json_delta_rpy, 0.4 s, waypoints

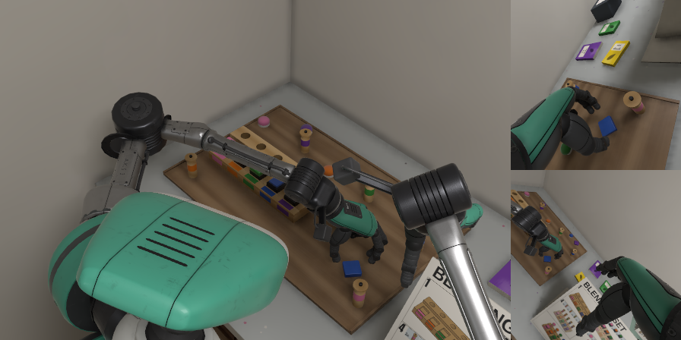R 419 -113 360, 0 -1 -100, 91 42 0, 96, tips 15 -12 123, 21 106 124, 4 106 125, -13 107 122, -28 104 102. L 520 104 55, -2 0 -100, -86 50 1, 52, tips 15 -13 124, 24 -80 125, 6 -80 125, -10 -40 66, -22 -39 60. Base. Camera -60 -443 1009, 40 61 -68, 83 -56 -2

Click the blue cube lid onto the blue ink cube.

{"right": {"position": {"x": -0.4, "y": 0.6, "z": 0.0}}, "left": {"position": {"x": 0.4, "y": -1.2, "z": -3.0}, "rotation": {"roll": 0.0, "pitch": -0.2, "yaw": 0.6}, "thumb": {"thumb_x": 0.1, "thumb_y": 0.3, "thumb_z": -0.1}, "index": {"index_x": 0.0, "index_y": 0.1, "index_z": 0.0}, "middle": {"middle_x": 0.1, "middle_y": -0.5, "middle_z": 0.0}, "ring": {"ring_x": 0.0, "ring_y": 0.0, "ring_z": -0.5}, "little": {"little_x": 0.6, "little_y": 0.0, "little_z": -0.4}}, "base": {"forward": -0.1, "left": 0.0, "turn_left": 0.0}}
